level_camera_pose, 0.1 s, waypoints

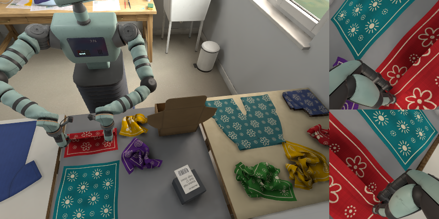R -457 874 414, -8 88 46, 16 47 -87, 0, tips 12 29 105, 18 40 105, 4 41 105. L -246 874 453, -8 88 47, -16 -48 86, 0, tips 13 -30 106, 19 -42 105, 4 -40 106. Base. Camera 1704, 5 80 59, 100 -6 0
R386718354492588546516547413000t500500500i500500500m500500500 L438718363492588547484452586000t500500500i500500500m500500500 B500500500

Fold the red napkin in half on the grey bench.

R386722351491583554515555418000t501513496i499493497m500496498 L439722361490584554485445582000t501486495i498509496m500505498
